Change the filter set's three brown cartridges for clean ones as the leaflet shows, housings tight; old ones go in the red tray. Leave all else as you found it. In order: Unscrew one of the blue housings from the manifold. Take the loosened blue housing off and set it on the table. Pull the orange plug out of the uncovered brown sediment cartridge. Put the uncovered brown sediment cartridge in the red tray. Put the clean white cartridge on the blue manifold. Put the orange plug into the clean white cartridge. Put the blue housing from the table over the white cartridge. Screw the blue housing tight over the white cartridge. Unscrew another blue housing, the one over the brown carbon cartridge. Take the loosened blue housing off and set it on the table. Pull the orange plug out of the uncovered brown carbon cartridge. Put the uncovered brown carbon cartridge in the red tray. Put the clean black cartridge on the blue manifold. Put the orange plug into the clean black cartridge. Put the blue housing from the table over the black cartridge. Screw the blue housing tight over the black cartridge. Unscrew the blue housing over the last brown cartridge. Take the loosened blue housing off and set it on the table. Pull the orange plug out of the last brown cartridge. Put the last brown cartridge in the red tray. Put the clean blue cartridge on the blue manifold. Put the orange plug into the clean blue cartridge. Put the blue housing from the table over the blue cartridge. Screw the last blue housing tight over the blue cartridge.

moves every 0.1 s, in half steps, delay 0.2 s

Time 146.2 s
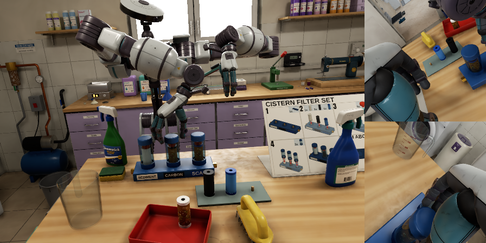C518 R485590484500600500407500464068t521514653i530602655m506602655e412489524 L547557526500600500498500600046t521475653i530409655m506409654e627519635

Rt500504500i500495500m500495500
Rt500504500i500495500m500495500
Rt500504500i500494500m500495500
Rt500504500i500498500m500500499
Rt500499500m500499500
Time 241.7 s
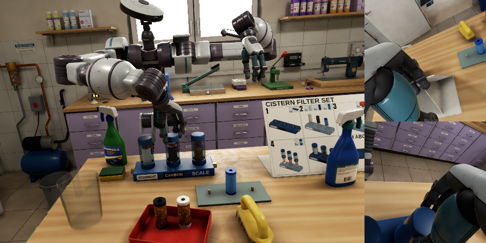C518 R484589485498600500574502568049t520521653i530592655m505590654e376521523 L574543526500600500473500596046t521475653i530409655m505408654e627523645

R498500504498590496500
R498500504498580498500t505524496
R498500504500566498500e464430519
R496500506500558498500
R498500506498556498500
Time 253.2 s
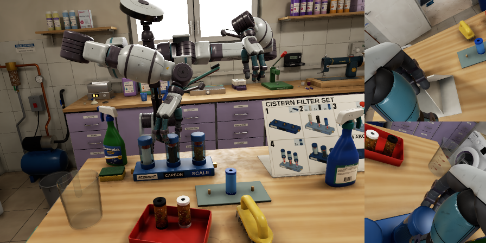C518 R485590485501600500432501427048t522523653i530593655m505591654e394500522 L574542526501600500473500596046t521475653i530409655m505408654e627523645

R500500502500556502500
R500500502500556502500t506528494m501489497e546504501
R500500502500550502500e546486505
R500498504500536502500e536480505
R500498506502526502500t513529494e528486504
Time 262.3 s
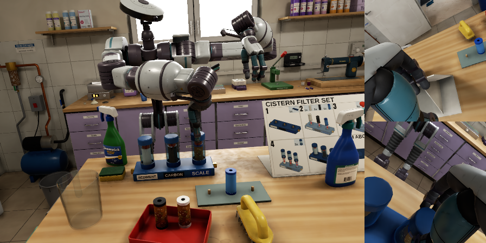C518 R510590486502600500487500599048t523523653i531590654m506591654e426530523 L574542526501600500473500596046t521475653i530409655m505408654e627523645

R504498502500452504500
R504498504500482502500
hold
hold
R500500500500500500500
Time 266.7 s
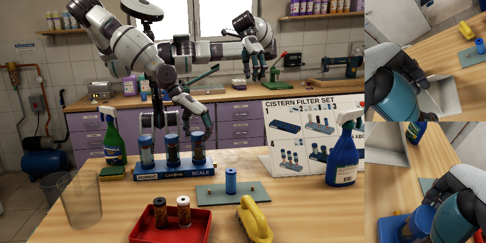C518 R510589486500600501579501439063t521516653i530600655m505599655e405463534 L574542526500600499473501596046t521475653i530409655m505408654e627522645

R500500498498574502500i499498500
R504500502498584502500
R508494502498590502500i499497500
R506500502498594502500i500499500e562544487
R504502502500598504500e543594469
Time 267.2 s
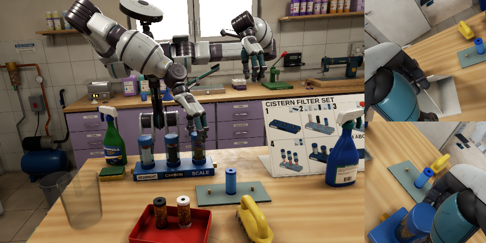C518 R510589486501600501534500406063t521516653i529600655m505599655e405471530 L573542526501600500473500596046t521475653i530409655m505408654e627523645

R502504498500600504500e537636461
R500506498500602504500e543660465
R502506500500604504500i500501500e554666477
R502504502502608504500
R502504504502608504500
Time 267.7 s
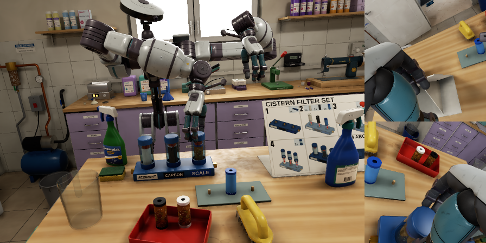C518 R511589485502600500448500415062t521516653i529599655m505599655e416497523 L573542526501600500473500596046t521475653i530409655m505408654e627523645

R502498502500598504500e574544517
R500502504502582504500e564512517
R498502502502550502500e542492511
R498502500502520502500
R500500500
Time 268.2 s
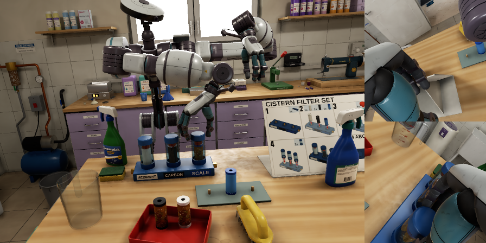C518 R511589485501600499401500488062t521516653i529599655m505599655e433516524 L574542526500600500473500596046t521475653i530409655m505408654e627523645

hold
Rt500501500i500499500m500498500
R500500502500498500500t500505500i500495500m500495500
Rm500495500
R500500500500496500500t500505500i500495500m500495500
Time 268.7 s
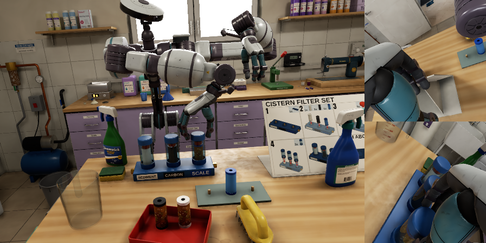C518 R511589485500600500400500496059t521518653i529598655m505597655e435515525 L574542526500600500473500596046t521475653i530409655m505408654e627523645

R500502500500490500500t500499500i500494500m500495500
R500502502500474500500i500499500m500495500
R500500502502456500500t500503499i500498499m500499499e470500493
R500500502502430500500t501512499i500493499m500497499e446510487
R500502502500406498500t501520497i500487498m501495498e422510481
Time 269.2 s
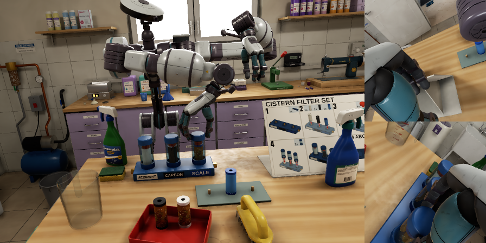C518 R510589486499600500402499478053t521519653i529594655m505591655e432514524 L574542526500600500473500596046t521475653i530409655m505408654e627523645

R500500502500394498500t501521496i500485497m501493498e404512480
R500500502500392498500t501521496i500483497m501492498
R500500504500392498500
R500500504502390496500m500492498e388474494
R498500504502390496500
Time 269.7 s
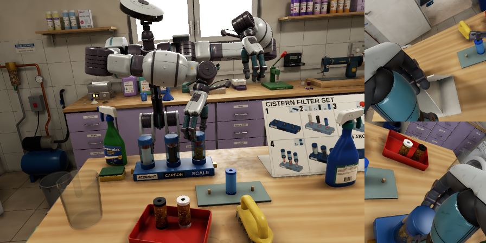C518 R510589486499600500450499413049t522523653i530594654m506591654e415516521 L573542526500600500473500596046t521475653i530409655m505408654e627523645

R498500506502392496500e386490504
R498500506504398496500
R498500508504404496500e414502509
R498500508504414496500e432502509
R498500508504424496500e454502507
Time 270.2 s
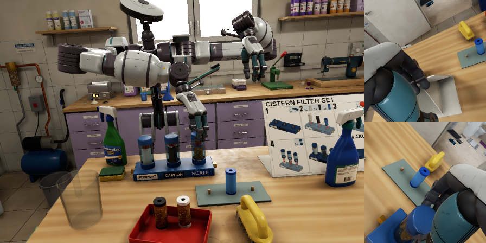C518 R510589485498600499543500410049t522524653i529594655m505591654e388511521 L574543526500600500473500596046t521475653i530409655m505408654e627523645

R496502508506432498500
R496500508504436498500
R496500508504438498500
R496500506504438500500
R496500506504438502500e508536498
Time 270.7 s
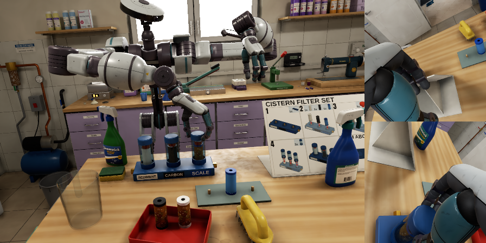C518 R510589485500600498592499461049t520524653i529595655m505592654e376514523 L574543526500600500473500596046t521475653i530409655m505408654e627523645

R496500506504438502500t503518497i500481497m501489498e522538496
R496500506504434502500
R496500506504430502500e542552495
R494500506504424502500
R494500504504416502500t505519497e582534493
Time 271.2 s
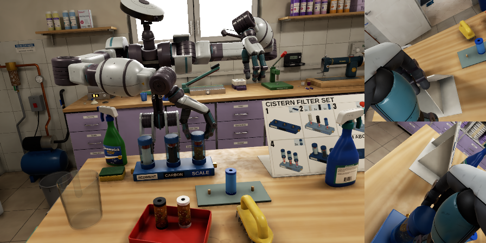C518 R510589485501600498599500513049t519524653i529594655m505592655e379523522 L574543526500600500473500596046t521475653i530409655m505408654e627523645

R494500504504406504500
R496500502502398504500e626506498
R496500502502394504500t507519496
R496500500500392504500e642482512
R496500500500390506500
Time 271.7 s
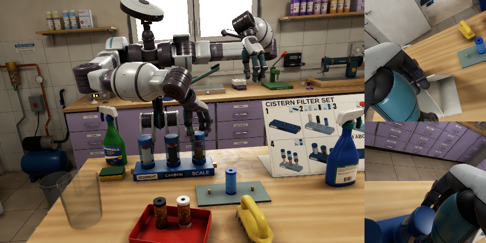C518 R510589485502600500557499582049t519523653i529593655m505591655e401532521 L574543526500600500473500596046t521475653i530409655m505408654e627523645

R494498500498390506500e628472522
R494498498498396506500e604466524
R496498498498408504500t505522496i500485497m501493498e580448519
R496498496498428504500e556442515
R494498496498462504500
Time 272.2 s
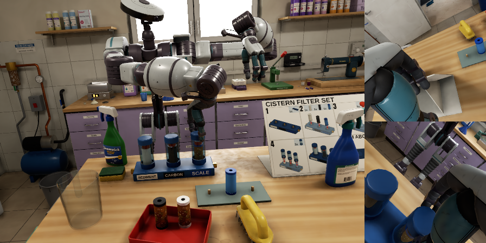C518 R511589486502600501457500590049t522522653i529592655m505589655e437524526 L574542526500600500473500596046t521475653i530409655m505408654e627523645

R494498496498488504500
hold
hold
R498500498500500500500
hold
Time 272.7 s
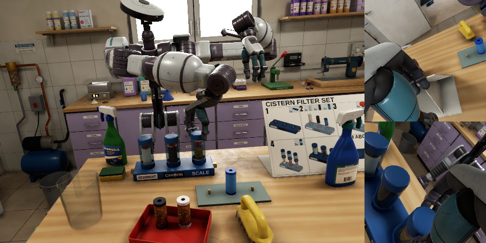C518 R511589486500600501442499581049t521521653i529592655m505589654e441519527 L574542526500600500473500596046t521475653i530409655m505408654e627523645

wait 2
Rt503517498i500489498m500495499
R496498496498504500500t501506500i500496500m500498500
R496498494498506500500t500499500i500501500m500501500
R498500494500510502500
R498500496500518502500t501499500
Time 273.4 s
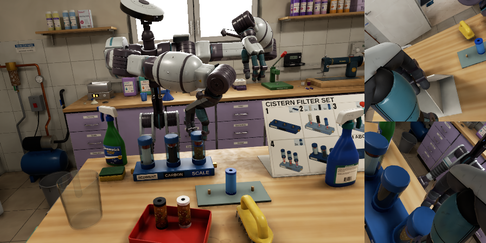C518 R511589486500600500442500582051t521520653i529593655m505591655e440519527 L574542526500600500473500596046t521475653i530409655m505408654e627523645

R500500498500534500500i500501500m500500499
R498500498498566500500t501497500i500503500m500502500e458506487
R498500500498594500500t501495500i500507500m501507500
R498498500500610498500t500497500i500505500m501508500e393510472
R498500502502614496500i500502500
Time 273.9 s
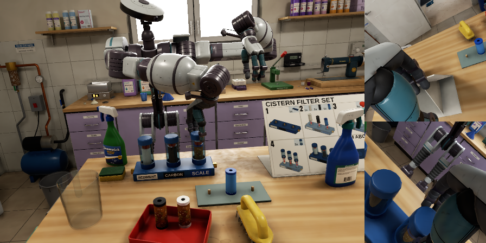C518 R510589485499600499474501597057t521518653i529596655m505594655e437521525 L574542526500600500473500596046t521475653i530409655m505408654e627523645

R496498502502614496500t500501500m500501500e358502476
R496498504502612496500
R500494504502610496500e362480494
R500496506502608496500m500499500
R500496504502598494500e398448508
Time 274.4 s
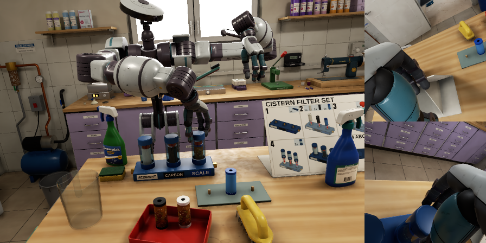C518 R509589485497600499568503574063t522516653i529600655m506600655e406521520 L574542526500600500473500596046t521475653i530409655m505408654e627523645

R502498504500588494500
R502496502500580494500
R502500504500568496500e478410514
R502498504500558496500
R504496502500554498500e532384521
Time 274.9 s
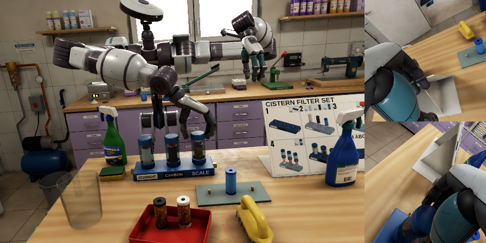C518 R510589486498600500600502502063t522516653i529600655m506599655e384506522 L574542526500600500473500596046t521475653i530409655m505408654e627523645

R504500502500554498500
R502498502500546498500
R502496502500536498500e581386541
R500498500500532500500e593394548
R500498498498530500500e591410548
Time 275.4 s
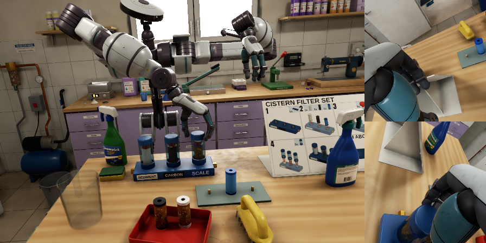C518 R510589486500600500591501458063t522516653i530600655m506599655e394477528 L574542526500600500473500596046t521475653i530409655m505408654e627523645

R498502500498530500500e575440539
R500496500500530500500
R500502502500530502500e496506496
R500500500500536502500
R500498498498556500500
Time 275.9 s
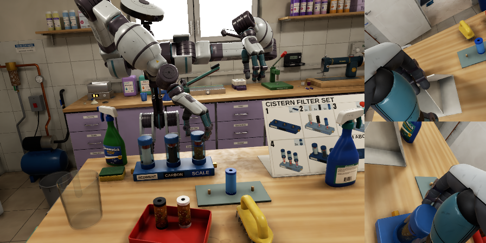C518 R510589487500600501576501435063t522516653i530600655m506599655e412458537 L574543526500600500473500596046t521475653i530409655m505408654e627523645

R502500498498574500500
R504500500498584500500e518542480
R506500502498588502500e507574464
R504502502500592502500e507606454
R502504500500596502500e521622456
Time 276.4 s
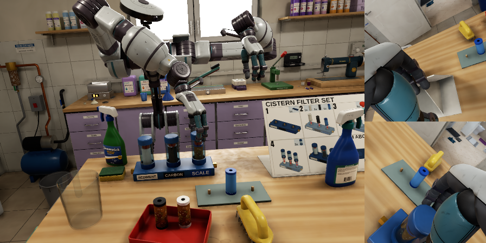C518 R511588486501600500518500402063t522516653i529600655m506599655e411469531 L574542527500600500473501596046t521475653i530409655m505408654e627523645

R502496496498600504500e537634463
R502506502500602504500e545662467
R504506502502604504500e558656481
R502504500502606504500
R502506502502608504500
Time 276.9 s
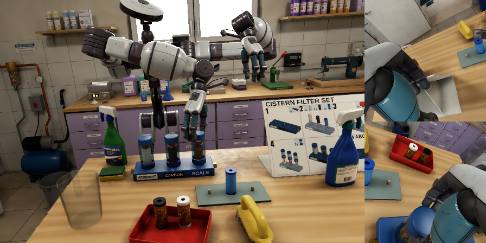C518 R511588486502600500440501420063t522516653i529600655m506599655e416498523 L574542526501600500473500596046t521475653i530409655m505408654e627523645

R502500502500598504500e576542517
R500502502500582504500e564508517
R500500500500550502500
Re520492506
R500502502502502500500
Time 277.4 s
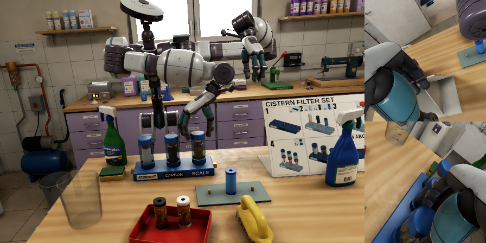C518 R511589485500600499400500493063t522516653i529600655m506599655e433515524 L574542526500600500473500596046t521475653i530409655m505408654e627523645

R500500500502500500500
hold
hold
Rt500501500i500498500m500498500
R500500502500498500500t500505500i500495500m500495500
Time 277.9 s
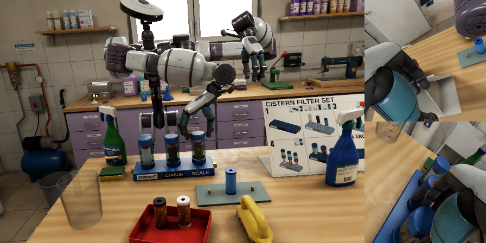C518 R511589485500600500400500497063t522516653i529600655m506599655e436515525 L574542526500600500473500596046t521475653i530409655m505408654e627523645

R500500502500494500500i500495500m500494500
R500500500500490500500t500505500i500494500m500494500
R500500500500474500500t500504500i500499500m500494500
R500500500500454500500t500499500m500494500e468504491
R500500502500426500500t500504499i500495499m500499499e442518483
R500502502500404500500t500512498i500489498m500497498e422512479
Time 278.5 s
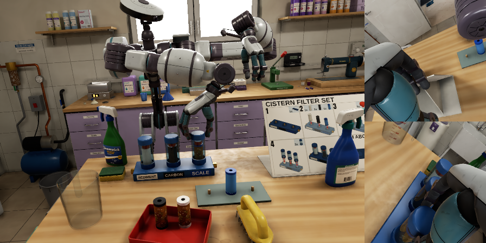C518 R511589486500600500402500482052t522521653i529596655m506592655e432514524 L574542526500600500473500596046t521475653i530409655m505408654e627523645

R500500502500394498500t500520496i500485497m500494497e406506482
R500498504500392498500t501521496i500485497
R500498504502390498500i500484497m501493498
R500498504502390498500m501493499e388474494
R498498506502390496500
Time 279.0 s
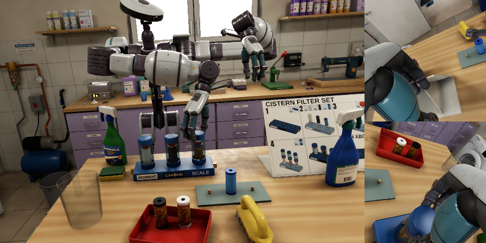C518 R511589486499600500443499418049t522523653i530594655m505591654e414515521 L574542526500600500473501596046t521475653i530409655m505408654e627523645

R498498506502392496500e386490504
R498498506504398496500
R498498506504404496500e418502507
R498498506504414496500
R498498506504426496500e454504507
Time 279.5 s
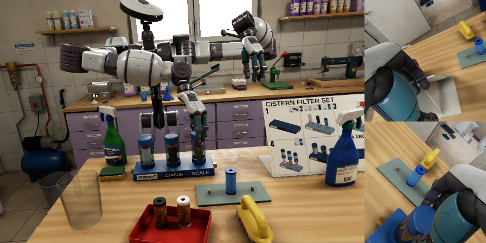C518 R510589486498600499537500407049t522524653i530594655m506592655e388511521 L574542526500600500473500596046t521475653i530409655m505408654e627523645

R498500506504432498500
R498498506504436498500
R498498506506438498500
R498498506506438500500
R498498506504438500500e508534498
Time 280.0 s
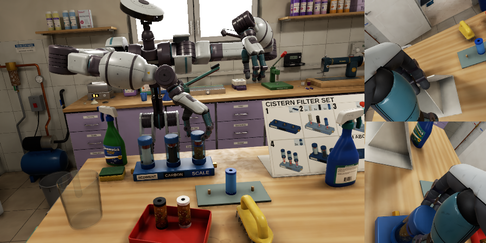C518 R510589485499600498588500452049t521524653i530595655m506592655e377512523 L574543526500600500473500596046t521475653i530409655m505408654e627523645

R498498506504436500500
R498498504504434500500e532548495
R498498504504430502500
R498498504502424502500t505519497m501491498
R498498504502414502500e584532493
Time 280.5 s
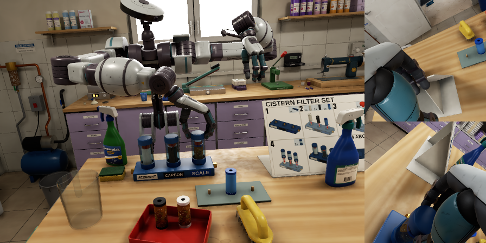C518 R510589485501600499600499508049t520524653i530594655m505592655e380524522 L574543526500600500473500596046t521475653i530409655m505408654e627523645

R498498502502406502500
R498498502502398504500e628502498
R498496502502392504500
R498496502500390504500e646482511
R498498500500392504500
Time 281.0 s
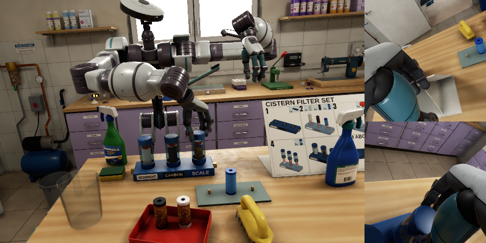C518 R510589485502600499564500577049t520524653i530594655m506592655e402532520 L574543526501600500473500596046t521475653i530409655m505408654e627523645

R498496500500392504500e628470524
R498496500498396506500e606460524
R500496500498408506500e580442523
R498496500498432504500e552442515
R496498498500464504500
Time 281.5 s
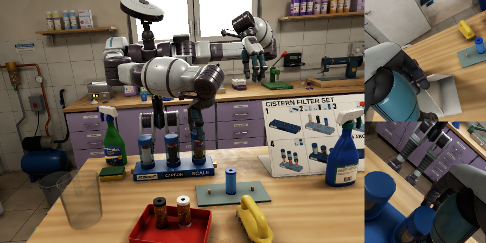C518 R511589485502600500471500596049t521523653i530593654m506591655e434526525 L574543526500600500473500596046t521475653i530409655m505408654e627523645

hold
R498498498
hold
R498500500500500500500
hold
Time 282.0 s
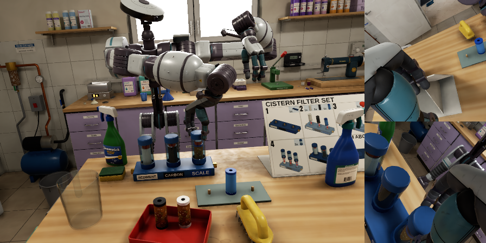C518 R511588485500600501442499581049t522523653i530593655m506591655e441519527 L574543526500600500473500596046t521475653i530409655m505408654e627523645

R498500498
hold
R498500500500500500500
hold
hold
hold
